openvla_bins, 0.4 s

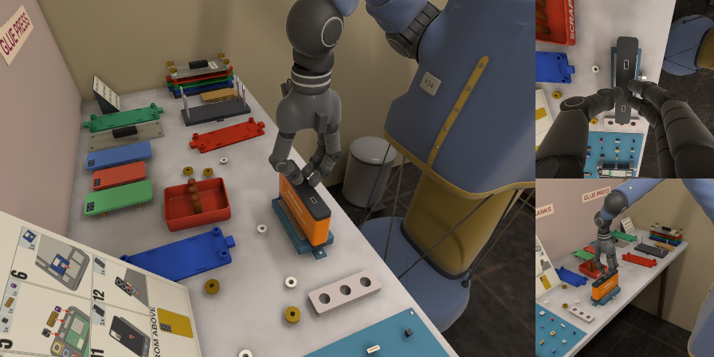R 69 -9 590, 2 75 66, 93 -26 26, 6, tips 0 -14 175, 15 14 178, -15 14 178. Camera 530, -2 -75 -66

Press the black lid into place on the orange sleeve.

129 136 135 128 128 128 13 128 128 128 128 128 128 128 128 128
